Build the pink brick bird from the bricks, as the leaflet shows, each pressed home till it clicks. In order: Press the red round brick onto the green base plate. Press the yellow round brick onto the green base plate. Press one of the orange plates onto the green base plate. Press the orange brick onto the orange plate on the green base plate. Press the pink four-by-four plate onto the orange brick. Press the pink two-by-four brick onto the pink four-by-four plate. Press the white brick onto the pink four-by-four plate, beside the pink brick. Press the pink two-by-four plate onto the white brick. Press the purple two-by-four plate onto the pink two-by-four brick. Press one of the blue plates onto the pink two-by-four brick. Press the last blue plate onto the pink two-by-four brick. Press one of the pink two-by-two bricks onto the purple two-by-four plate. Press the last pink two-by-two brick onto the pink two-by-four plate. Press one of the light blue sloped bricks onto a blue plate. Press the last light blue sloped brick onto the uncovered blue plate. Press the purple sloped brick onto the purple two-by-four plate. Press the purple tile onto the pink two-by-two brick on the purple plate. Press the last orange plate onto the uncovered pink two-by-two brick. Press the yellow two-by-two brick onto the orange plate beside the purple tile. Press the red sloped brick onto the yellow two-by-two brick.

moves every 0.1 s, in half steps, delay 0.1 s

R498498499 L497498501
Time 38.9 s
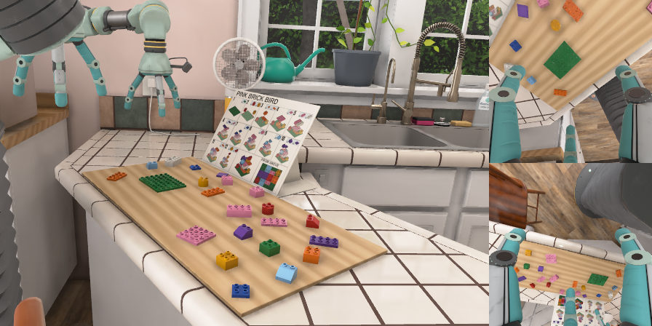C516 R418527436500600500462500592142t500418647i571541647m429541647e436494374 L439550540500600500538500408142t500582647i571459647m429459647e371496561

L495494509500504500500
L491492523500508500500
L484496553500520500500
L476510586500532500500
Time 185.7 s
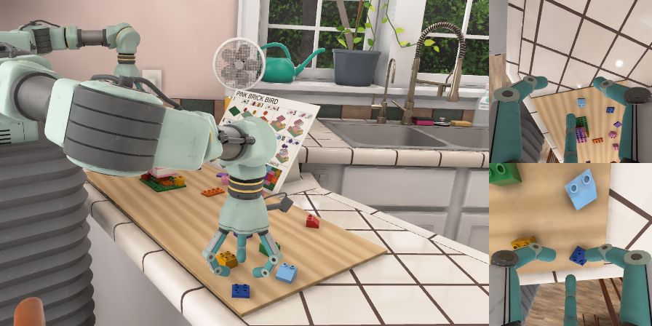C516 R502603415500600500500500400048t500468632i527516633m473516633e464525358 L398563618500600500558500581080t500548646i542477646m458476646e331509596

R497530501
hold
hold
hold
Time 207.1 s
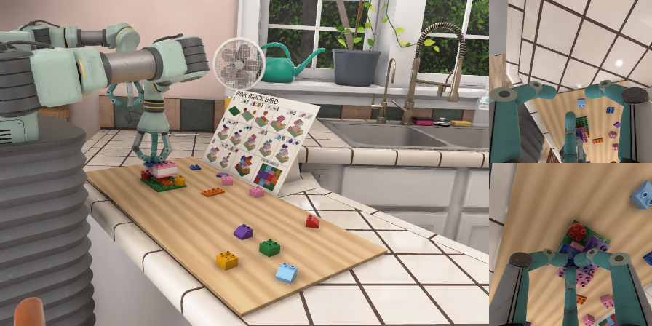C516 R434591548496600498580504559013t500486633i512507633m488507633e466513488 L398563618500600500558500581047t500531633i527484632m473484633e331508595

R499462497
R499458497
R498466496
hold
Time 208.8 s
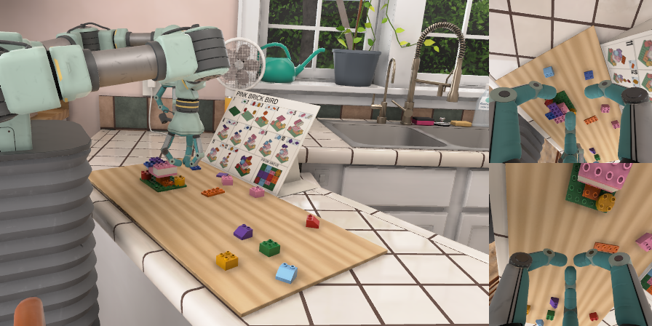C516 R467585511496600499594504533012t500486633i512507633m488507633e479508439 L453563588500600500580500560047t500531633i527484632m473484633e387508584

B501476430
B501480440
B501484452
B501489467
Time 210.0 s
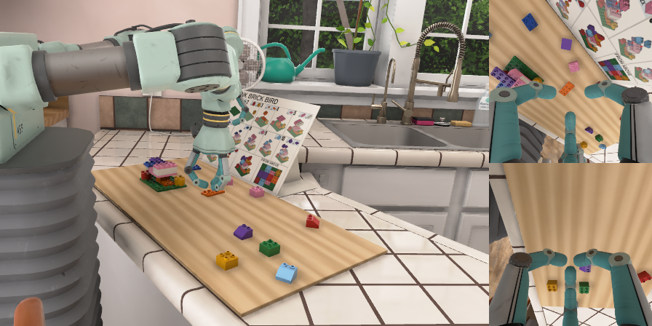C516 R483585476496600500599504511012t500486633i512507633m488507633e480508407 L487563555500600500591500541047t500531633i527484632m473484633e418508569

R507452434498528499500 L461526561
R511444401499540497500 L446552584500498500500
R515442376499550497500 L436578602
R518446363499554497500 L432590608
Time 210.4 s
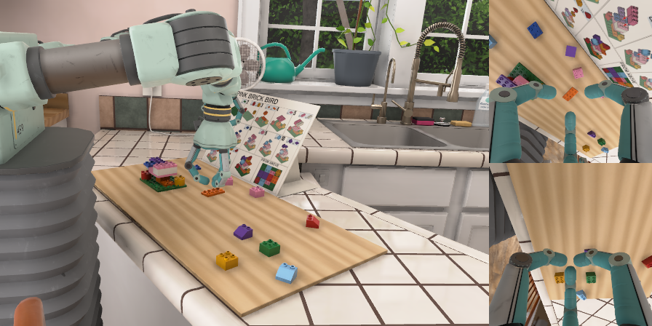C516 R485578466497600500600503495012t500486633i512507633m488507633e481502394 L482568565500600500591500541047t500531633i527484632m473484633e410512574

R518452359498556499500 L433600607503498499500
R518456359498556499500 L434604605
R518458359498558499500 L441604597
R518460359498558499500 L448596585500498500500
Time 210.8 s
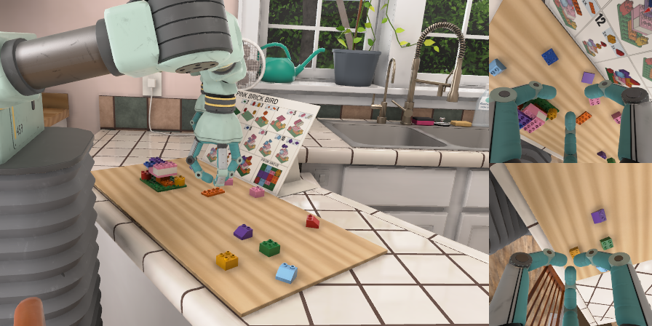C516 R488570443498600501594502465012t500486633i512507633m488507633e479497371 L471585582500600500591500542047t500531633i527484632m473484633e400521579

R518462359498558499500 L461578561
R517466356498558499500 L475556537
R519470357498558499500 L487530518
R519474357498556499500 L494512506
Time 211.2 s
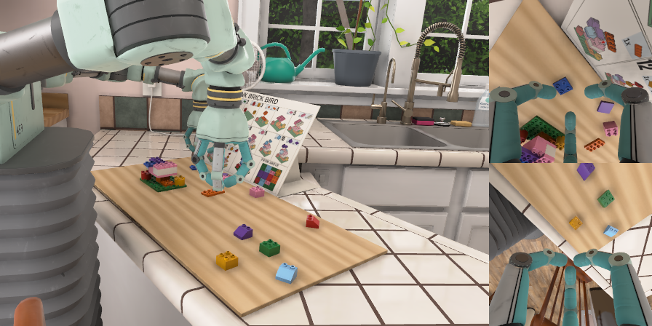C516 R491564421499600501577501437012t500486633i512507633m488507633e472495350 L465598592500600500590501543047t500531633i527484632m473484633e397526579

R517480365498554499500
R515488376498550499500
R510498406498538499500
R506508436498526499500
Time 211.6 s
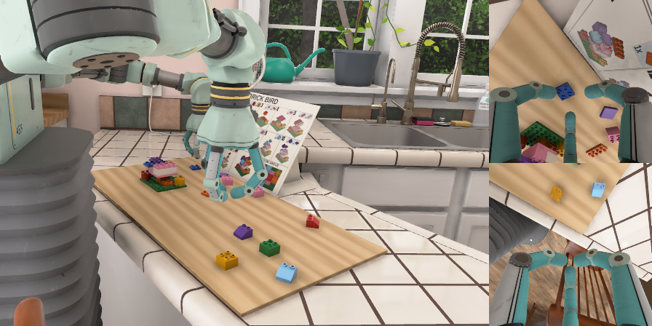C516 R494562399500600500555501416012t500486633i512507633m488507633e463496334 L465599593500600500590500543047t500531633i527484632m473484633e397526579

R504508467
hold
hold
hold
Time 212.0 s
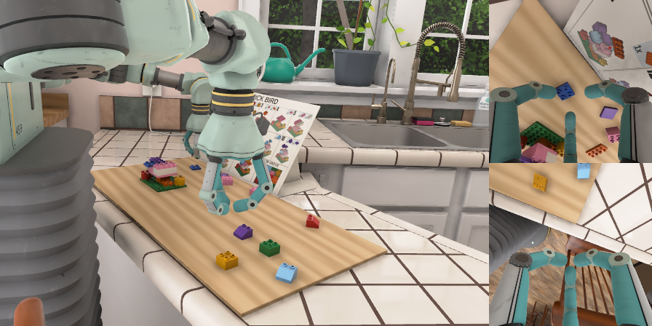C516 R495563394500600500548500412012t500486633i512507633m488507633e461497332 L465599593500600500590500543047t500531633i527484632m473484633e397526579

hold
hold
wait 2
L501510494
L503522490501500498500
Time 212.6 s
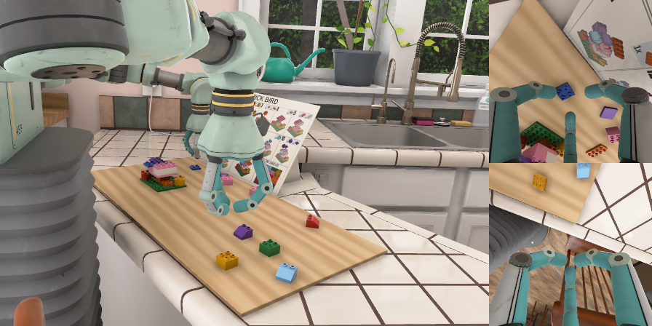C516 R495563394500600500548500412012t500486633i512507633m488507633e462497332 L465599593500600500590500543047t500531633i527484632m473484633e397526579

L506538490
L503544490
L501540494
L500532496500502500500
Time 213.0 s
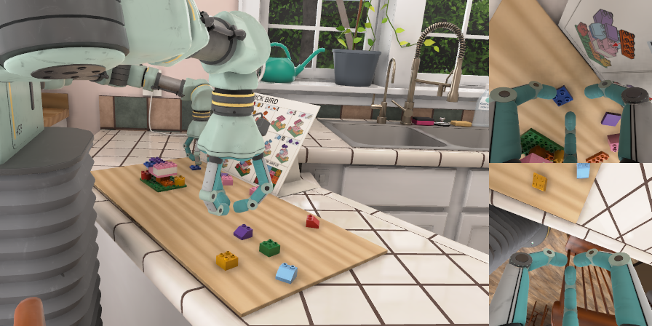C516 R495563394500600500548500412012t500486633i512507633m488507633e462497332 L466606592500600500590500543047t500531633i527484632m473484633e399529579

L499518497
hold
hold
hold
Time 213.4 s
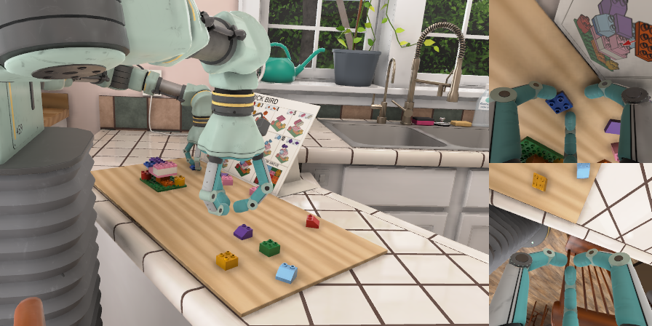C516 R495563394500600500548500412012t500486633i512507633m488507633e462497332 L466609592500600500591500542047t500531633i527484632m473484633e399530578

Lt500497500i497502500m503502500
Lt500496500i496503500m504503500
Lm504503500
Lt500494500i496503500m504503500
Lt500494500i496502500m504502500
Li496502500m504502500
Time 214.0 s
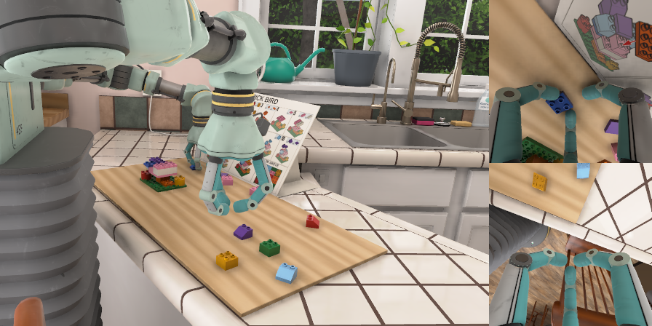C516 R495563394500600500548500412012t500486633i512507633m488507633e462497332 L466609592500600500591500542036t500525633i522487632m477487633e399530578

Lt500497500i500499500m501500500
Lt500497500
Li500499500
Lt500497500
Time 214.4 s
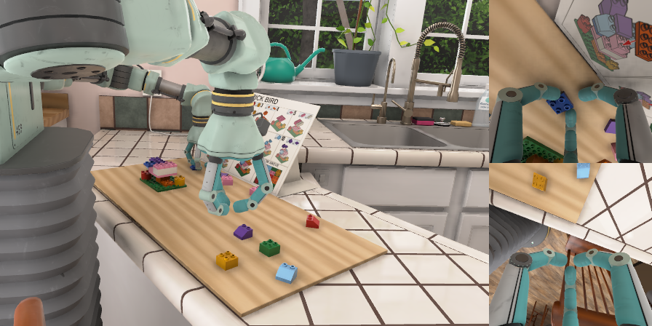C516 R495563394500600500548500412012t500486633i512507633m488507633e462497332 L466609592500600500591500542032t500520633i522487633m478488633e399530578

Lt500497500
Lt500497500
Lt500497500
Lt500497500
